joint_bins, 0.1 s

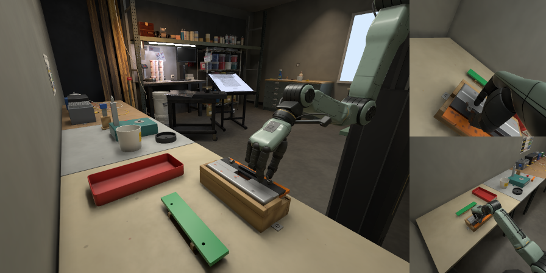R joints -1 5 104 7 -67 -10, 628 58 100, 10 2 -99, 97 20 10, 11, tips 19 33 149, 21 73 150, 8 53 89, -13 48 80. Torso joints 744. Base. Camera 980 426 395, -38 -86 -34, -91 40 0

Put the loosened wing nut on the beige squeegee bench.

128 128 128 128 128 128 20 128 128 128 128 127 128 128 128 128 128 128 128 128 128 128 128
